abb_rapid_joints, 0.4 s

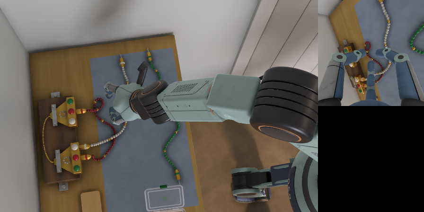R joints 25 26 112 120 -3 84, 495 -277 71, 43 -32 -85, -55 66 -52, 27, tips 0 -21 146, 19 10 146, -18 11 146. Torso joints 227. Base. Camera 429 124 1299, -4 -29 -96, -99 10 1
MoveAbsJ [25.5,26.4,111.9,119.9,-2.9,83.7], vmax, fine, tool0;
g_MoveTo 26.6;
Set_thumb [0.0,-21.4,146.3];
Set_index [18.6,10.4,146.4];
Set_middle [-18.4,10.7,146.4];
Set_torso [226.8];
Set_base [0.0,0.0,0.0];

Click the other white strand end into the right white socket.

MoveAbsJ [21.7,32.5,104.0,110.3,-28.2,114.4], vmax, fine, tool0;
Set_index [18.7,10.4,146.9];
Set_middle [-18.0,10.7,146.4];
Set_base [-0.1,0.0,0.0];
